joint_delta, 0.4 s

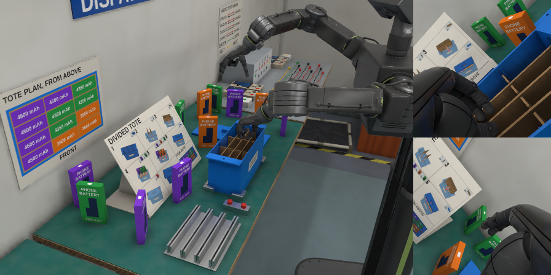R joints 119 51 -109 107 76 -67 60, 561 -201 364, 0 0 -100, 100 0 0, 81, tips 13 -11 103, 20 89 104, 5 90 105, -9 33 59, -18 33 53. L joints 95 17 -116 111 36 -64 98, 496 -39 176, 13 -3 -99, -95 30 -13, 8, tips 13 -29 104, 20 -49 105, 6 -50 105, -9 -34 56, -18 -32 49. Torso joints 788. Base. Camera 462 1233 839, 12 -87 -47, -99 -15 2

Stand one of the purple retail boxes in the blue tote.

R492531485506465482549478t500515501i500482501m500485500r500500496l501499498 L538553511533543515460499t500499500i500500500m500500500l500500499 B500500500
